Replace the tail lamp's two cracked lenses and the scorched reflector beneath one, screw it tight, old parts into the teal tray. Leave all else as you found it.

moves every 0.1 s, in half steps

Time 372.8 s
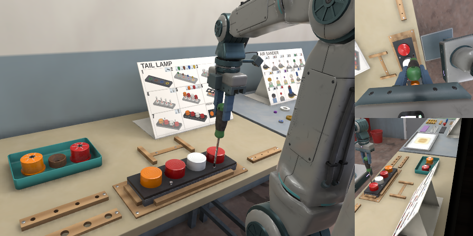C524 R535575421500600499534499406031e556499338

R498512497503620501500
R499512498503620501500
R497512499500612500500
R498512501500572500500
R500512500500528500500
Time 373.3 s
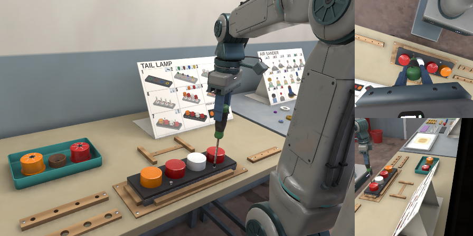C524 R534575421500600500445500416031e556500337

hold
hold
R498500501
R498492501499494498500
R501490502500452500500
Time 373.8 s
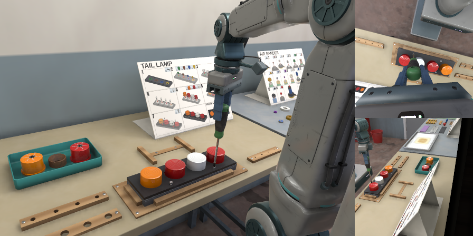C524 R534575421500600500442500418031e556500337

R503494501500408500500
R504498502499388498500
R502500503499384498500
R502500503497382499500
R501500502498382501500
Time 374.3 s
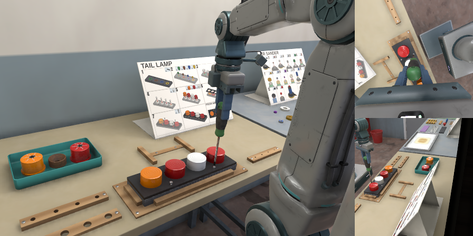C524 R535574421500600500537500407031e557500338

R499500503500382500500
R499500503500382500500
R499500503499382498500
R499500503499382498500
R498500501499382498500
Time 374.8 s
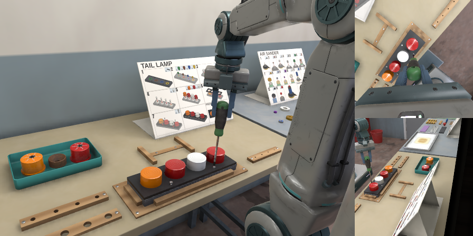C524 R535574422500600500598500480031e557500338

R498500501500384500500
R498500501500384500500
R498500501499382498500
R497500499499382498500e512500504
R497500499500382500500
